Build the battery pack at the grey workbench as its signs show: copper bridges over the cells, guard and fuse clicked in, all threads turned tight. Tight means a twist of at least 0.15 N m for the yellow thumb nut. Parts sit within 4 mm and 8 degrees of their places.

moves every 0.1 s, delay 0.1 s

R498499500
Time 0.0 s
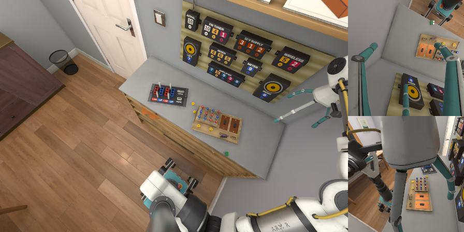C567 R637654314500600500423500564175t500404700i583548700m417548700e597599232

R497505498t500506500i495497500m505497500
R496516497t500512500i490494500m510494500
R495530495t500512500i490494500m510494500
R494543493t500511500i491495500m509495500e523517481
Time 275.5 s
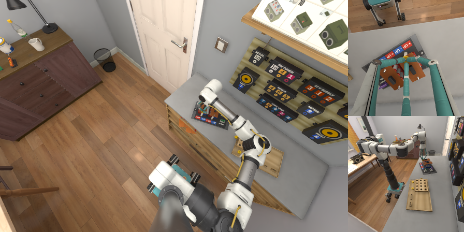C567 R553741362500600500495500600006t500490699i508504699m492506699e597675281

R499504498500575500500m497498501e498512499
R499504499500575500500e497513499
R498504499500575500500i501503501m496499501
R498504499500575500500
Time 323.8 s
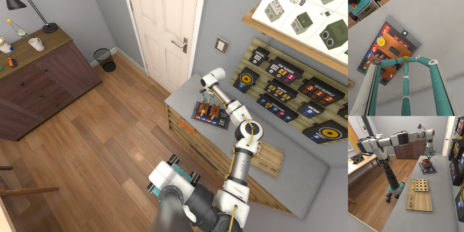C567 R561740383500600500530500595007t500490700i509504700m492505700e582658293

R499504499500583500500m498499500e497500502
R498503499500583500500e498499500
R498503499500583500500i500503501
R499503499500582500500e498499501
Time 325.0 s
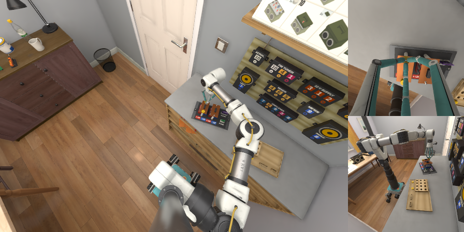C567 R561741383500600500571500429007t500490700i509505699m491505699e581656293

Ri502503501m498501501
R498500499
R498497500500497500500
R498496500500476500500t500501500
R499496499500453500500
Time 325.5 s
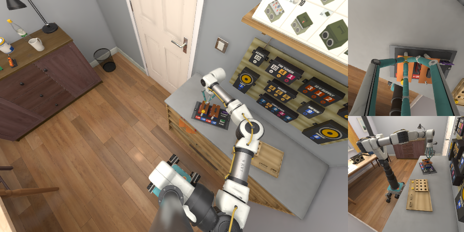C567 R561740382500600500572500431010t500488700i509506700m490505700e581656293

R499497499500434500500i500499500m501500500e499502500
R499498499500424500500i499498499
R499499499500420499500
R498499499500419500500m501500499
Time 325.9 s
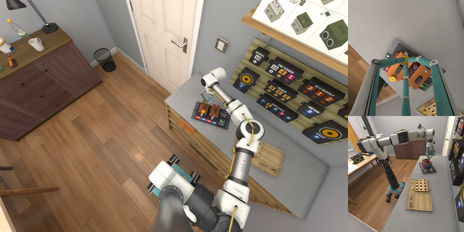C567 R561740382500600500600500491009t500489700i510506700m490505700e581656292

R499499499500419500500e499505500
R499499500500419500500
R499499500500419500500
R498499499500418500500e497503502
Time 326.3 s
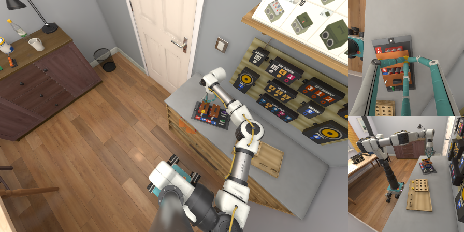C567 R561740382500600500578500563009t500489700i509506699m491505699e582658292

R499499499500418499500
R499499499500418499500
R499499499500419500500e497503502
R498499499500419500500
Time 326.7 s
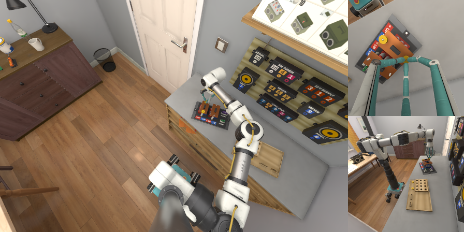C567 R561740382500600500490500599009t500489700i509506699m491505699e582659292

R498499500500419500500
R498499500500418500500e497502501
R499499500500418500500
R499499500500418499500
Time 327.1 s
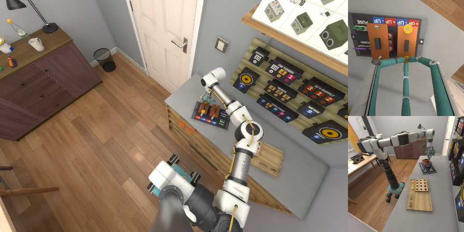C567 R561740382500600500417500555009t500489700i509506699m491505699e582659292

R499499499500418499500e497502502
R499500499500419499500
R499499499500419500500
R498499499500419500500e498502501
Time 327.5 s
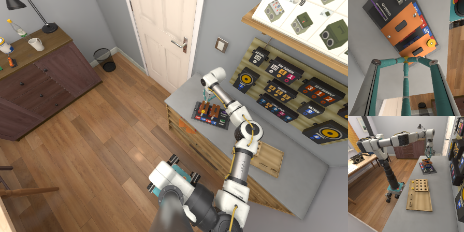C567 R561740382500600500402500482009t500489700i509506699m491505699e582660292

R499499499500418500500
R499499499500418500500
R499499499500418500500e498501501
R499500500500423500500
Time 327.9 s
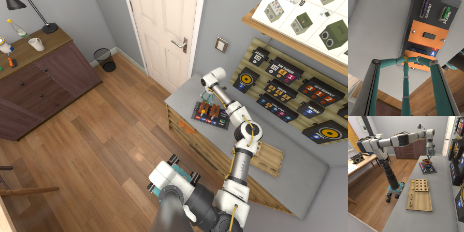C567 R561740382500600500462500408009t500489700i509506699m491505699e582661292

R499503500500443500500
R498505499500471500500
R498505499500510500500
R498503499500543500500i500499500e498501501
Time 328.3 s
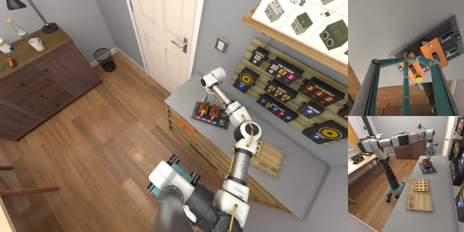C567 R561741382500600500517500401009t500489700i509506699m491505699e582661292

R499503499500565500500
R499503500500576500500m499500501
R499503500500580500500t500501500i500501501e498501501
R498503500500582500500
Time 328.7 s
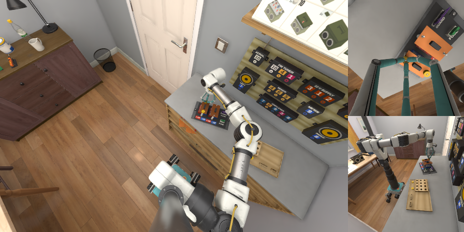C567 R561741383500600500454500411008t500489700i509505699m492506699e582661293

R498503500500583500500m498499501
R498503500500583500500i500501501e498500501
R499503500500583500500
R499503500500583500500i499501501m498498501
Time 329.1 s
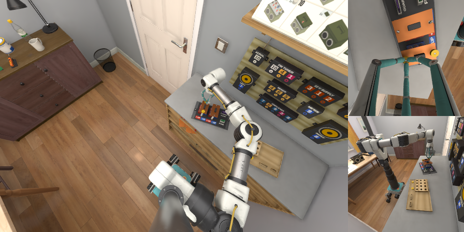C567 R561741383500600500402500479008t500489700i509505699m492506699e582661293

R499503500500583500500e498500501
R499503500500583500500m497498501
R499503500500583500500i499501501
R499503500500583500500t500501499e498500501
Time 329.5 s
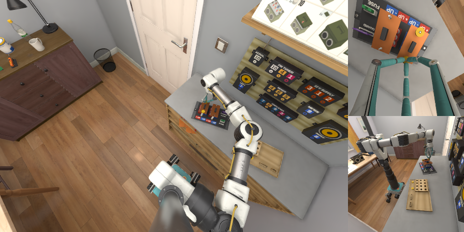C567 R561741383500600500415500553008t500489700i509505699m492506699e582661293

R499503500500583500500i499502501
R500503500500583500500
R500503499500583500500e499499501
R500503499500583500500m498499501
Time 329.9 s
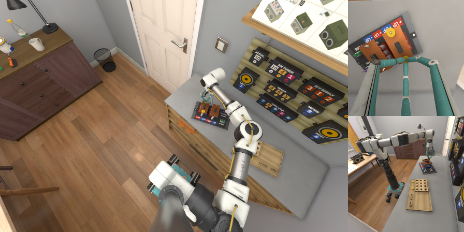C567 R561741383500600500487500599007t500490699i509504699m491505699e582660293

R500503499500583500500i500503501m498500501
R499503499500583500500e497499502
R499503499500583500500
R499503499500583500500
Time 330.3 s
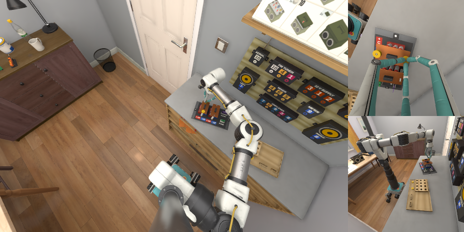C567 R561741383500600501576499565007t500490699i509504699m491505699e582659293

R499503499500582501500e499499500
R499503498500582501500
R499503498500583501500i501503501
R499503499500579500500i501504501e497500502
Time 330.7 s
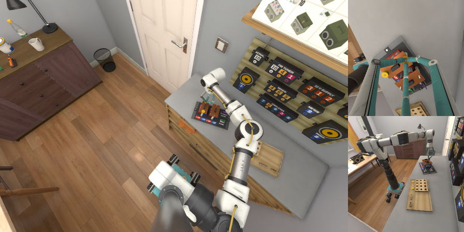C567 R561741383500600501600500495007t500490699i509505699m491505699e582658293

R498503499500559500500
hold
Rm498500501
hold
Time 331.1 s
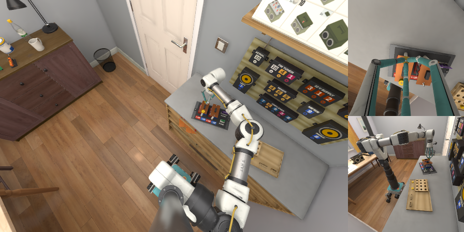C567 R561741383500600501573500431008t500490699i509506700m491505699e582657293

hold
hold
R499500499
R499497499499497500500
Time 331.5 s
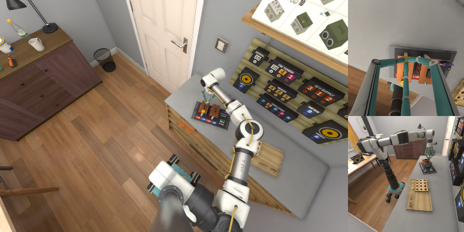C567 R561741383500600501571500429008t500490699i509506700m491505699e581657293

R499496499499477500500i502502501m497500502
R498496499500453500500i501500500e499501501
R498497499500434500500i500498500m501501500e498501502
R498498499500424500500i499498499m503500498
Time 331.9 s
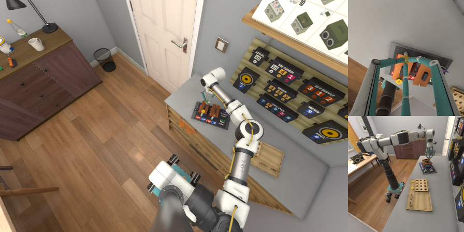C567 R561740382500600500592500461011t500490699i510507700m488505701e581657292

R499499499500420500500i499498499
R498499500500419500500e498504501
R499499500500419500500
R499499500500419500500
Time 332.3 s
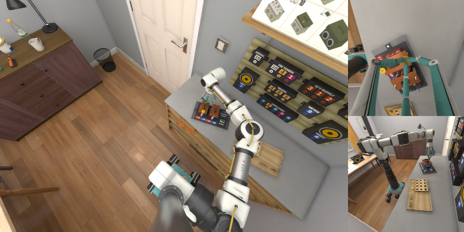C567 R561740382500600500594500535008t500490699i509505699m491505699e582658292

R499499499500419500500e499503500
R499499499500418500500
R499499499500418500500
R498499499500418499500e497503502
